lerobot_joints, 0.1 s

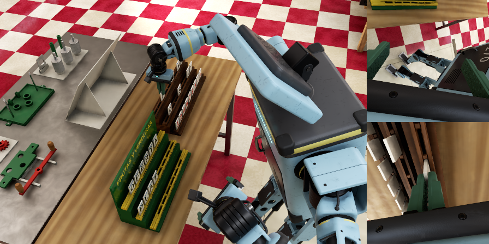R joints 73 81 -68 94 -95 82 -51, 401 -543 142, -1 0 -100, 89 -45 -1, 4. L joints 94 76 -51 129 -50 75 -170, 320 211 414, 3 -70 -71, -74 -49 46, 110. Torso joints 488. Base. Camera 448 701 1253, -7 -68 -73, -99 16 -4
{"right_j1.pos": 73.4, "right_j2.pos": 81.4, "right_j3.pos": -68.3, "right_j4.pos": 93.8, "right_j5.pos": -94.8, "right_j6.pos": 81.8, "right_j7.pos": -51.3, "right_grip.pos": 4, "left_j1.pos": 94.3, "left_j2.pos": 75.8, "left_j3.pos": -51.2, "left_j4.pos": 128.7, "left_j5.pos": -50.3, "left_j6.pos": 75.3, "left_j7.pos": -169.7, "left_grip.pos": 100, "t1.pos": 488.2, "forward.pos": 0.0, "left.pos": 0.0, "turn_left.pos": 0.0}

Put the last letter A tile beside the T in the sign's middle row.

{"right_j1.pos": 75.7, "right_j2.pos": 81.9, "right_j3.pos": -66.3, "right_j4.pos": 96.0, "right_j5.pos": -94.1, "right_j6.pos": 86.1, "right_j7.pos": -49.9, "right_grip.pos": 0, "left_j1.pos": 94.3, "left_j2.pos": 75.9, "left_j3.pos": -51.2, "left_j4.pos": 128.7, "left_j5.pos": -50.3, "left_j6.pos": 75.3, "left_j7.pos": -169.7, "left_grip.pos": 100, "t1.pos": 488.3, "forward.pos": -0.1, "left.pos": -0.1, "turn_left.pos": 0.0}
